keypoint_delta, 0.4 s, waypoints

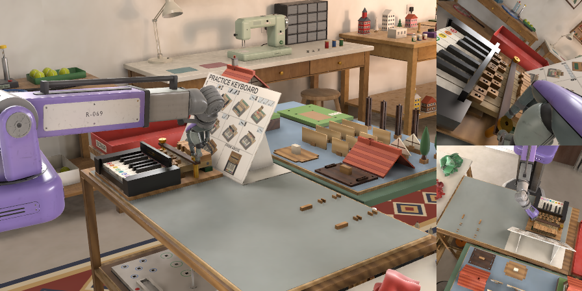R -93 620 1783, -1 100 0, -35 0 94, 3, tips 14 30 121, 16 63 122, 6 33 80, -9 30 73, -17 31 63. Base. Camera 714, -1 31 95, 100 4 0

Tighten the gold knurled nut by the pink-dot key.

R499500500488499504516499496t504522492i503479494m500499494r500498494l501500496 B500500500
